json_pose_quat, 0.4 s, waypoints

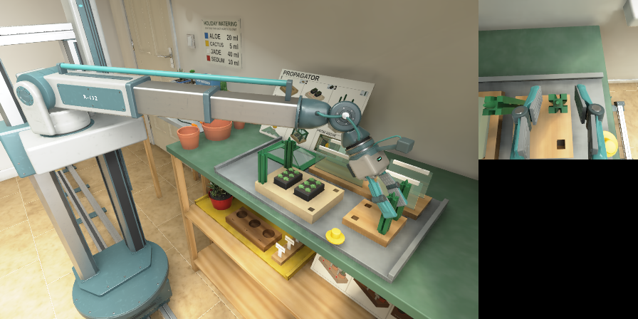R 916 453 937, 67 0 -75, 0 -100 0, 45. Base. Camera 1058 -111 1343, -67 56 -49, 66 75 -4
{"arm": {"position": [0.916, 0.453, 0.937], "rotation": [0.002, -0.934, -0.001, -0.356], "gripper": 0.045}, "base": [0.000, 0.000, 0.000]}

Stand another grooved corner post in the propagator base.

{"arm": {"rotation": [0.002, -0.934, -0.002, -0.356], "gripper": 0.005}}
